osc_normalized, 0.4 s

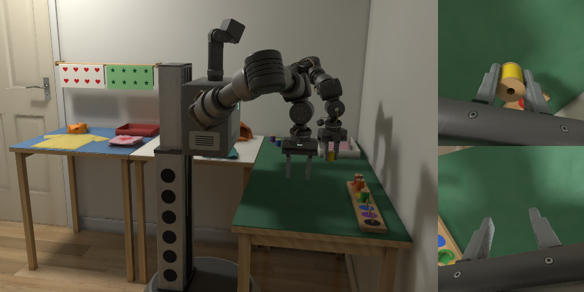R 393 -322 907, -1 -1 -100, -100 0 1, 51. L 531 81 862, 0 0 -100, 94 35 -1, 31. Base. Camera 363 -1630 1332, -17 95 -25, 98 18 1

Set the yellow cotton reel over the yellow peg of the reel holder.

[-0.006, -0.006, 0.002, 0.000, 0.000, 0.000, 0.08, 0.003, -0.009, -0.003, 0.000, 0.000, 0.000, 0.59, 0.000, 0.000, -0.303]
